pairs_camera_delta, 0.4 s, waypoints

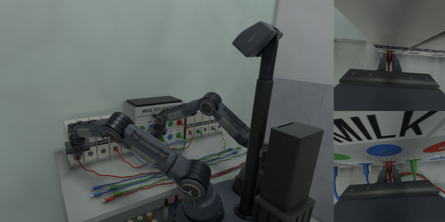R -86 191 1364, -29 70 65, 86 -12 50, 14. L -474 245 1137, -29 71 65, 86 -11 50, 14. Base. Camera 632, 3 -96 -27

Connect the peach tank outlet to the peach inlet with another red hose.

R: position x=+1 y=+0 z=+0 rotation rx=+0.0 ry=+0.2 rz=-0.1 grip=+15 | L: position x=+1 y=+0 z=+0 rotation rx=+0.2 ry=+0.2 rz=+0.0 grip=+15 | base forward=+0 left=+0 turn_left=+0.0
